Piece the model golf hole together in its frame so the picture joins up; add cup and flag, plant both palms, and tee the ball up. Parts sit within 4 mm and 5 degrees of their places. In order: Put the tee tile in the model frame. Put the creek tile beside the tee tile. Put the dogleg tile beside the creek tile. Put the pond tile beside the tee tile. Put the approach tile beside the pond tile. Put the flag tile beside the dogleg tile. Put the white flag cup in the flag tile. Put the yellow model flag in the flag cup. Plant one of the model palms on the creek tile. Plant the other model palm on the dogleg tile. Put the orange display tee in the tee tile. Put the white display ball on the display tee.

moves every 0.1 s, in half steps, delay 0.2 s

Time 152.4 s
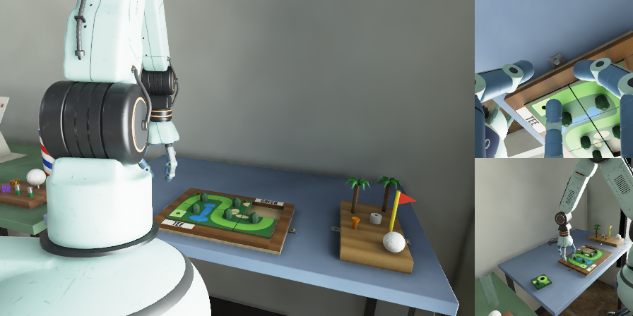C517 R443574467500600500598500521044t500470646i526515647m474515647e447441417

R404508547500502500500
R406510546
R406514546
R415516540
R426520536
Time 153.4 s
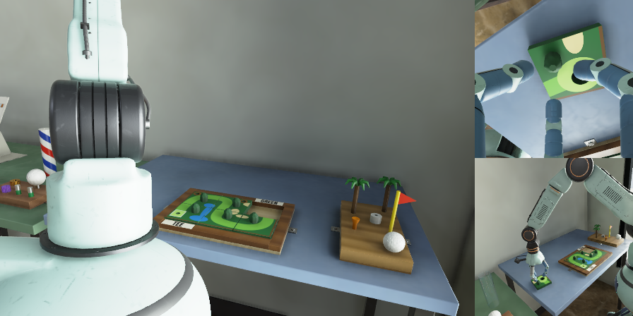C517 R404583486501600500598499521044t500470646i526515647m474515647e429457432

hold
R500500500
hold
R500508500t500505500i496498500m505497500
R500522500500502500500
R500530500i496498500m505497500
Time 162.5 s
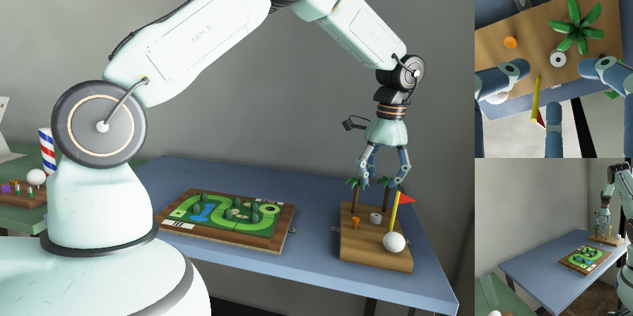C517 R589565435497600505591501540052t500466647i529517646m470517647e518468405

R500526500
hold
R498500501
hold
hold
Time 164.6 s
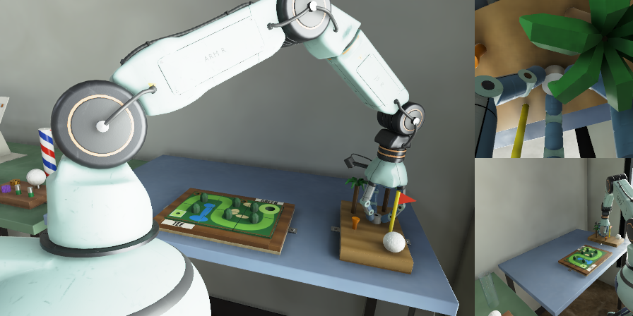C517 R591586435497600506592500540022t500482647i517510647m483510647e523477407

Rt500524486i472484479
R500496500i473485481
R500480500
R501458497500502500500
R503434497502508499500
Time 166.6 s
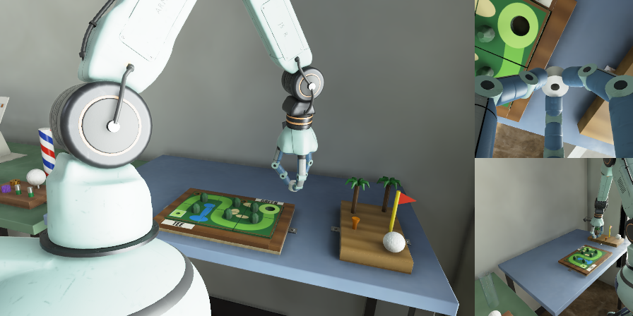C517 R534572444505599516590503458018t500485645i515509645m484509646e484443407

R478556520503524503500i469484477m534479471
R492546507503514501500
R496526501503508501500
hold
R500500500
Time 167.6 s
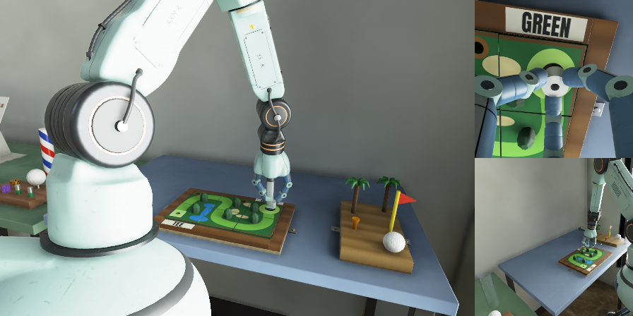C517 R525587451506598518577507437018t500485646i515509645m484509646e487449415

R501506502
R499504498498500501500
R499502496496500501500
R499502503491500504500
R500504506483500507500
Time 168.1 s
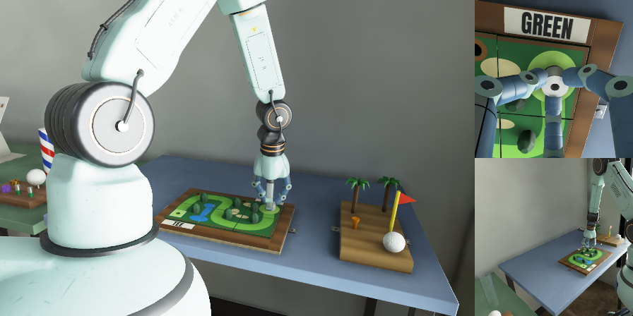C517 R525588451505599516577506437018t500485646i515509645m484509646e488451417

R501506508480498508500
R503506507479500506500
R501504504486500503500t499526484i470484478m535480470
hold
hold
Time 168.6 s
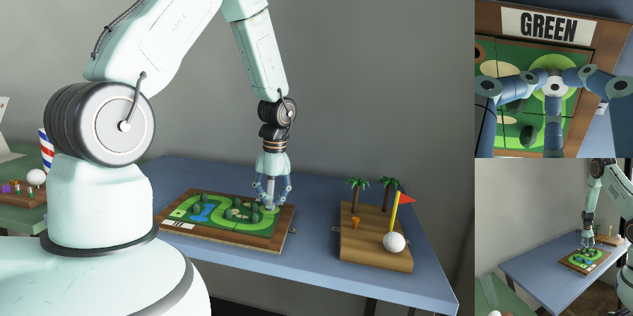C517 R525589452500600499577500437018t500485645i515509645m484509646e489455421

hold
hold
Rt499514493i483492491m520488488
R500498500t500499500i499500500m501500500
Rt500498500i502501500m498501500
Rt500496500i503502500m497502500
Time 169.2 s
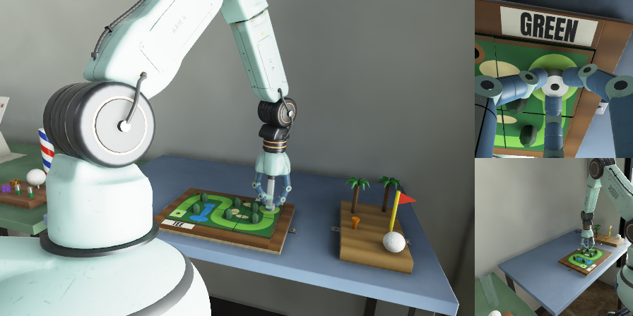C517 R525589452500600500577500437021t500483646i516510646m482510647e489454421

Rt500492500i507503500m495503499
R502496499t500491500i508504500m494504499
R502478499500498500500i505502501m496503500
R507458497500496500500
R523442489500492500500t500499501i500500501
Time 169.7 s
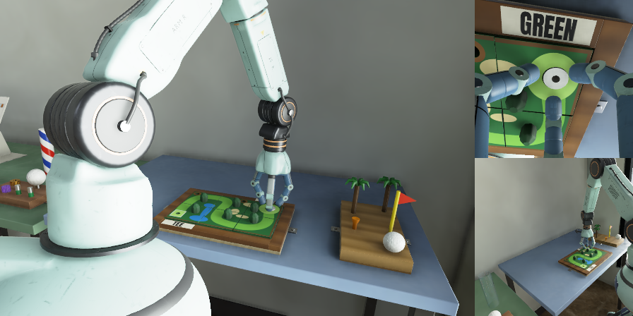C517 R526587452500600500578500437037t500474646i523513646m477513646e488453420

R546434482500490500500
R570438470500488500500
R586446462500488500500
R595456458500488500500
R597466457500488500500
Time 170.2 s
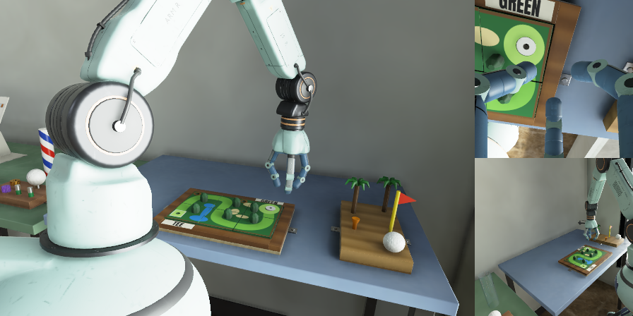C517 R540571446500600500583500445039t500473647i523513647m476514646e489448411

R599472456500486500500
R601478456499486498500
R603484457499488498500
R603488455499488498500
R603492455499488498500
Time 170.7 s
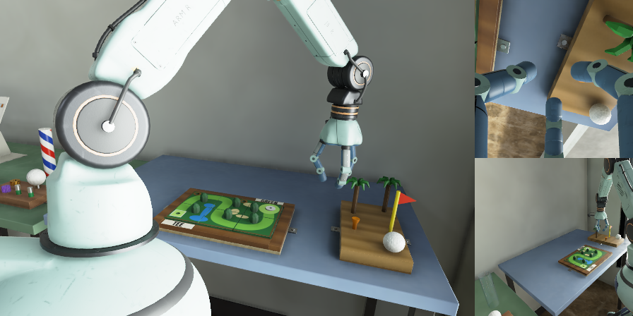C517 R567563434500600500589501455039t500473647i523513647m476514646e502452405

R599498456499488498500
R588518461500488500500
R572540469502488499500
R540562482501490497500
R512576493
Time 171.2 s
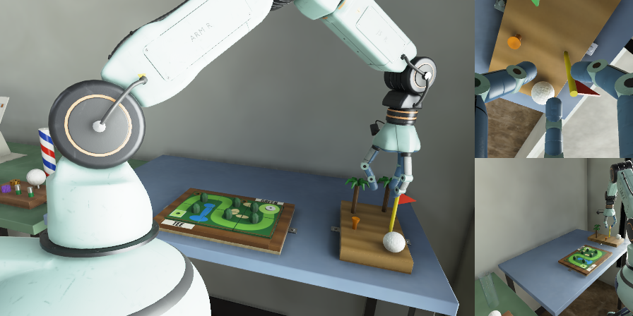C517 R594568422499600501594501467039t500473647i523513647m476514646e518465400

R500566500499498498500
R498548501
R498526501
hold
hold
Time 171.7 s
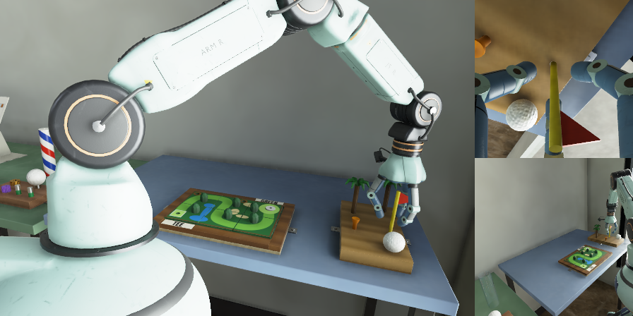C517 R594581422500600500595500469039t500473647i523513647m476514646e523473402

R500500500
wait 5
Rt500506500i496498500m504498500
R502500499
Rt500506500i496497500m504498500
R500502500t500506500i496497500m504498500
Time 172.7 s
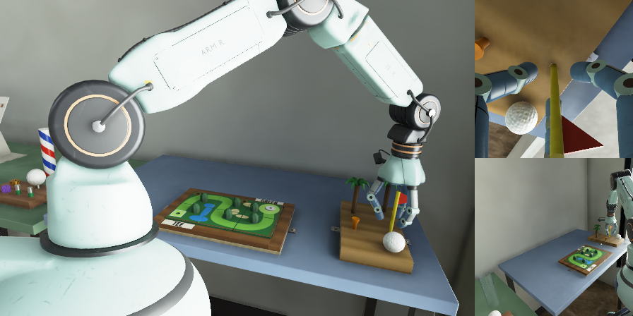C517 R594581422500600500595500469031t500478647i520512647m479512646e523473402

Rt500506500i496497500m504498500
Rt500506500i495498500m504497500
Rt500506500i495498500m504497500
Rt500506500i495498500m504497500
Rt500506500i495497500m504498500
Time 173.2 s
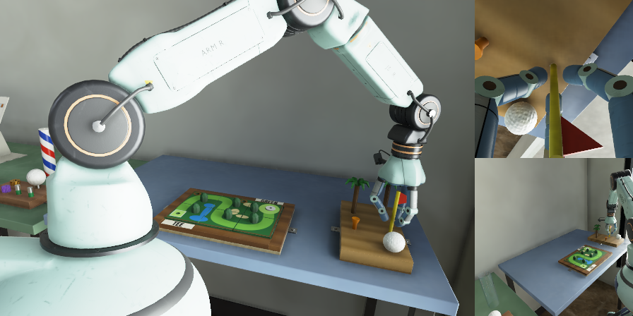C517 R594582422500600500595500469016t500487647i514508647m484509647e523473402

Rt500506500i495497500m504498500
Rt500502500i495497500m504498500
Rt500500499i495497500m504497500
Ri499499500m505497500
Rt500504498i497498498m502499499
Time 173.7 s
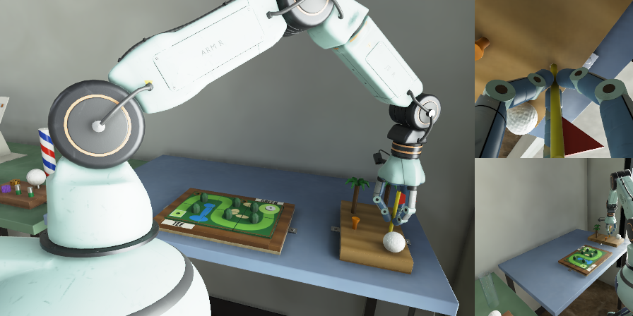C517 R594581422500600500595500469006t500490648i509505648m489506647e523473402

Rt500508497i493496496m505498497
Rt500510496i490495494m507497495
R500498500i491495495m508496495
R502482499
R498462501t500507497
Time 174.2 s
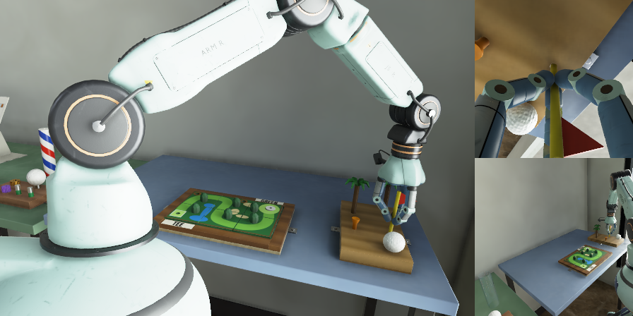C517 R594581422500600500595500469003t500492647i508505647m490506646e523473402

R483444507m508495495
R463440515m508495496
R434452528
R412470539
R403482543t500507496i491495495m508495495
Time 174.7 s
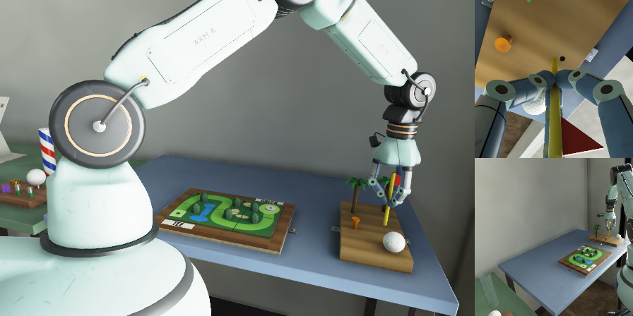C517 R586569425501600501595500469003t500492647i508505647m490506647e514462402

R403488543500500500500
R403494543
R401498544
R401500544
R403502543500500500500
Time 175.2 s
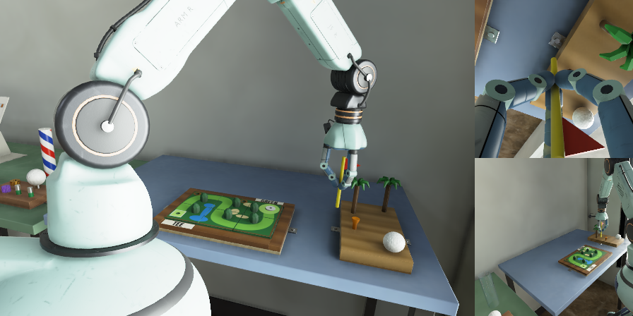C517 R559566437501600501595499469003t500492647i508505647m490506646e497450407

R405508542
R405512542t500506497
R412518539501498502500
R427522533t500507497
R452528521
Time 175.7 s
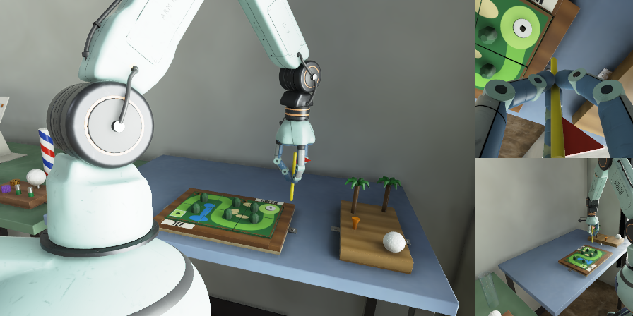C517 R533569449502600500595498469003t500492647i508505647m490506646e484445411

R474532510
R489520504
R496506501500500500500
hold
hold
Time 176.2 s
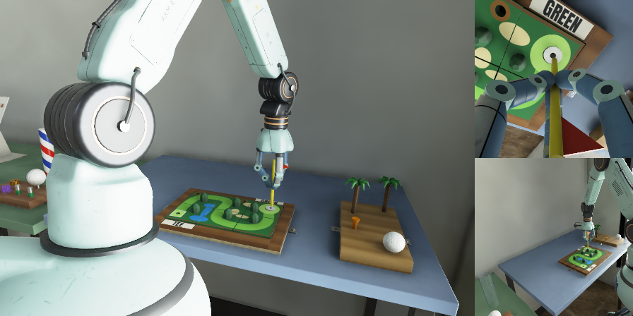C517 R526574452502600501595499470003t500492647i508505647m490506646e482446414

R501502502503502503500
R501504502506506504500
R500504500
R500504500
R500506500
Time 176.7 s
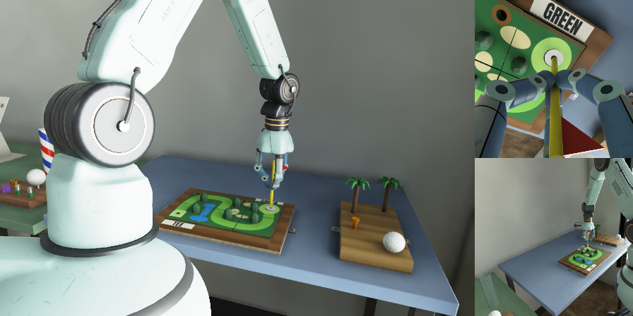C517 R526575452500600503594501467003t500492647i508505647m490506646e483446414

R500506500
R500508500
R500508500
R500506500
hold
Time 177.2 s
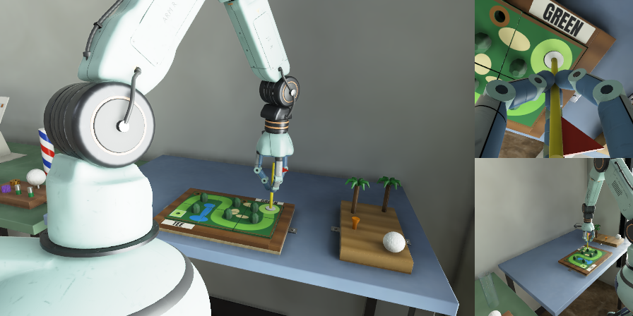C517 R526577452500600503594501467003t500492647i508505647m490506646e484447414

hold
hold
R499508498
R497516499
R497518499
R499514498
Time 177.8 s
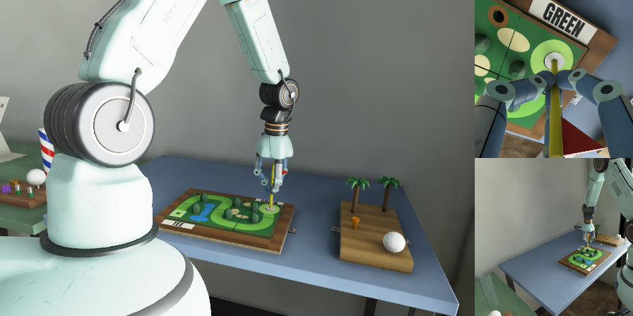C517 R525579452500600503594501467003t500492647i508505647m490506646e485448415

hold
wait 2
R500502500t500503499i495497498m504498498
Rt500501500i499500500m501500500
Rt500498500i502501500m498501500
Rt500496500i504502500m496502500
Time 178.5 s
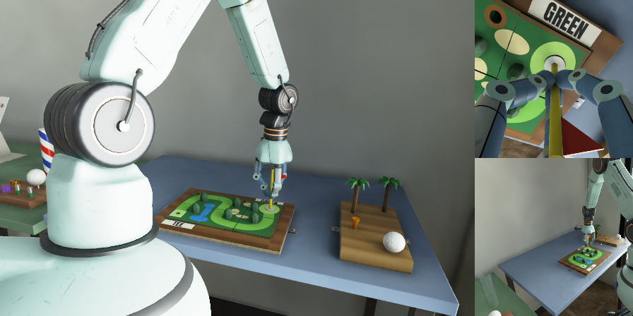C517 R525581452500600503594501467006t500491648i509506647m489507647e485449416

Rt500488499i509505499m491505499
R501498502t500477499i519510499m481511500
R500480500t500474499i525514499m474515500
R498458501500498500500t500478500i520511500m482510501
R500436500500494500500
R504420500500488500500
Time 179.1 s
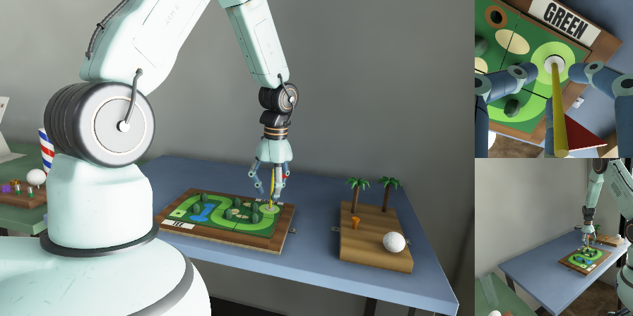C517 R525576452500600503595501468060t500463647i532519646m465520647e483447414

R521420498498482501500
R543430496497478499500
R573456495497476499500
R596480492500476500500
R607496492500476500500
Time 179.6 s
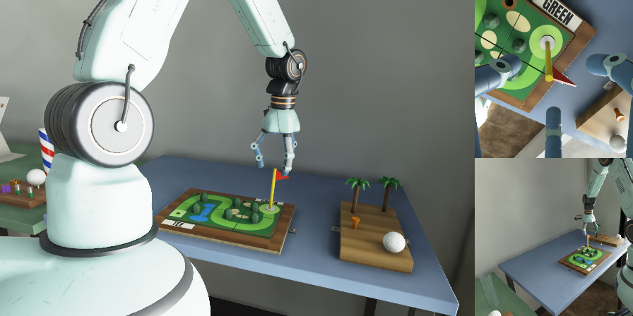C517 R532558451500600503598500482069t500457647i537521646m463521647e481442407

R607502492499476498500
R604508491499474498500
R604512491499474498500
R604520491499476498500
R598532491499476498500
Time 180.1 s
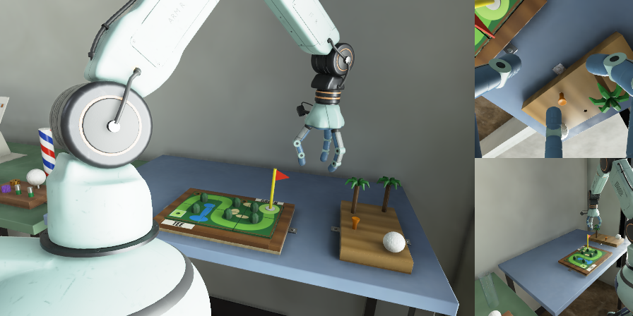C517 R560558449499600502600500506069t500457647i537521646m463521647e498453410

R575556494499476498500
R548576496499478498500
R521582498499484498500
R506576500499490498500
R500562500
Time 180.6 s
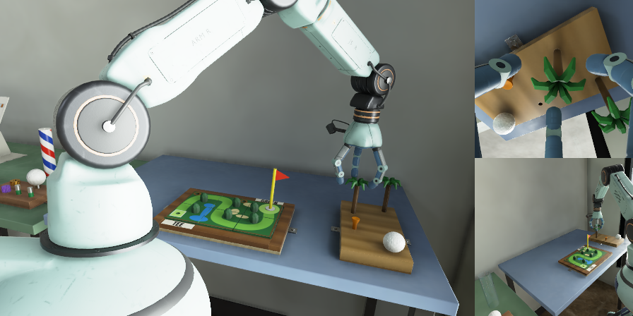C517 R581572447499600501596501527069t500457647i537521646m463521647e514469413

R498544501
R498524501
hold
hold
hold
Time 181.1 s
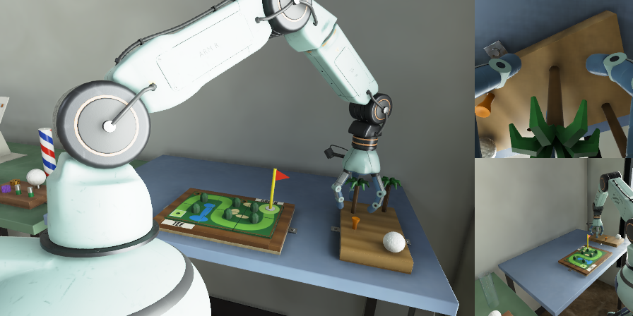C517 R581585447500600500595500530069t500457647i537521646m463521647e516474414

R502498499t500512500i490494500m511494500
hold
Rt500513499i490494500m511494499
Rt500513499i490494500m512493499
R500502500t500513500i490494500m511494500
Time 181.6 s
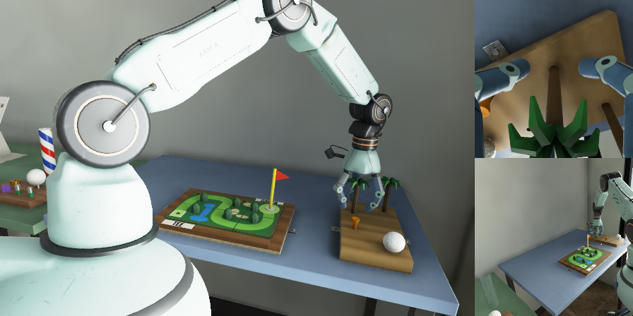C517 R581584447500600500595500530047t500469647i528516647m473516647e516474414

Rt500511500i489494500m510494500
Rt500512500i489494500m511494500
Rt500505500i490494500m505497500
Rt500505500i495497500m505497500
Rt500501500i498499499m502499499
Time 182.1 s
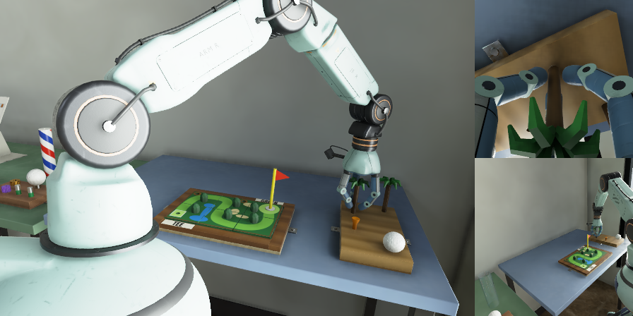C517 R581585447500600500595500530011t500487647i512507647m488507647e516474414

Rt500508496i491495494m511494494
Rt500513493i484491490m516491490
Rt500514492i482490488m518490488
Rt500514492
Ri482490488m518490488
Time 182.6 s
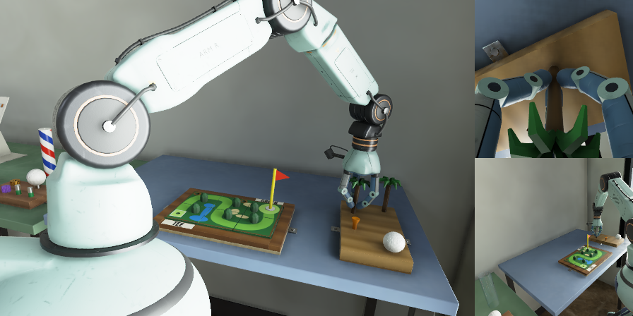C517 R581585447500600500595500530006t500489646i510506646m490506646e516474414

Rt500514492m518489488
R500496500t500515492i481489487m519489487
R500478500
R497460503
R483448517
R462446534
R437458553499500498500
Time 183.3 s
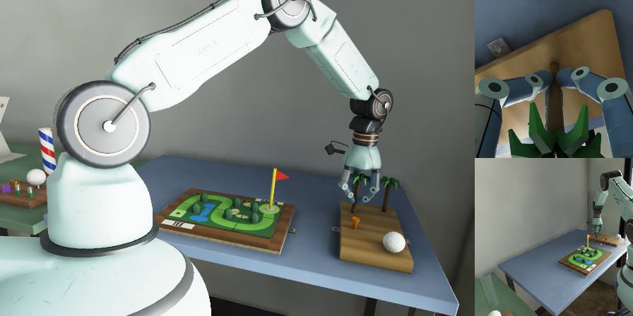C517 R580577448500600500595500530006t500490646i510506646m490506646e514470414

R421476566t500514492i482490488m518490488
R413486567
R407490563498500501500
R404492555497500499500t500515492i480489487m519489487
R400494551t500514492i482490488m518490488
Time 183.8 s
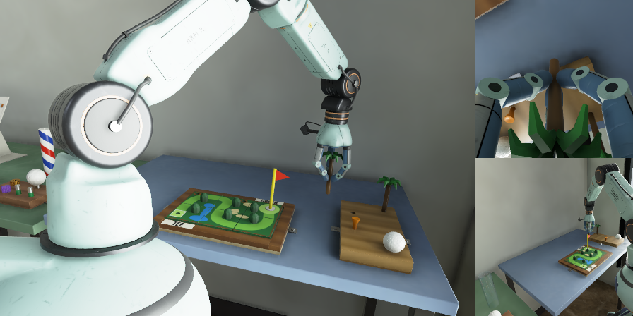C517 R561570463501600500595499530006t500490646i510506646m490506646e500461420

R399494544
R397496539500500500500
R391500530
R391502524498500501500
R391502518
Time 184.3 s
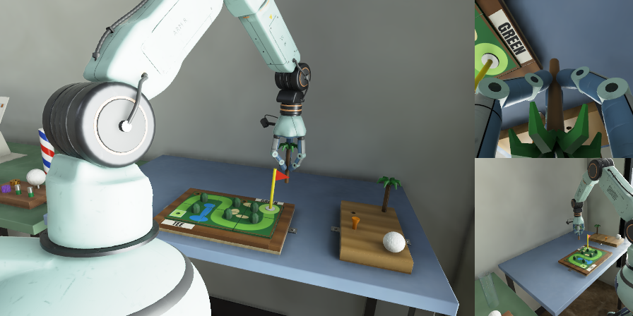C517 R533569476503600499595498530006t500490646i510506646m490506646e484454424

R390502511500502500500
R389506501499502498500t500515491i480489487m519489487
R388508495
R389510490t500514492i482490488m518490488
R393512484498500501500t500515492i480489487m520489487
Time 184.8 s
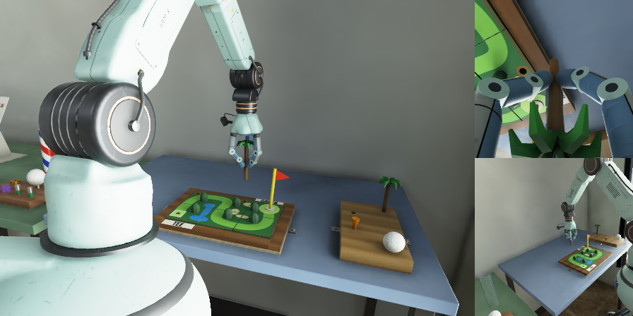C517 R503570478504600498596496529006t500490645i510506646m490506646e469448423

R402516481t500517490i478487484m522487484
R417518481t500515491i480489486m520489486
R440526485t500517489i478488484m522488484
R466530490498500501500t500514492i482490488m518490488
R486520497i481490488
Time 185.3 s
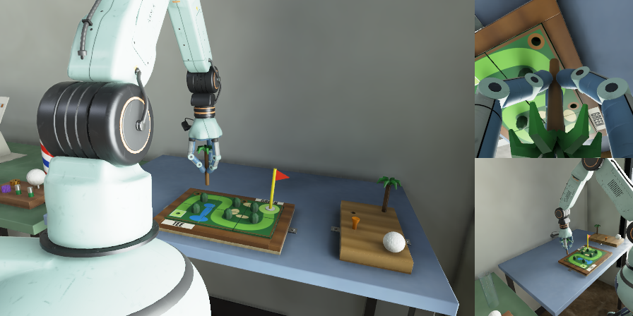C517 R475575474505600497596496529006t500490645i510506646m491506645e460446422

R496506500i481489487m519489487
Rt501515492
hold
hold
R502502499506502504500
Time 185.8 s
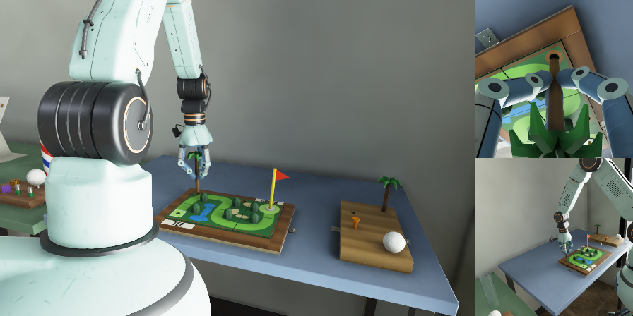C517 R473578473505600496596497529006t500490646i510506646m491506646e459447424

R501504497509504507500t501514492i481490488m518490488
R501504497
R502504499503500501500
R501506502
R500506500t501514492i482491489m518490489
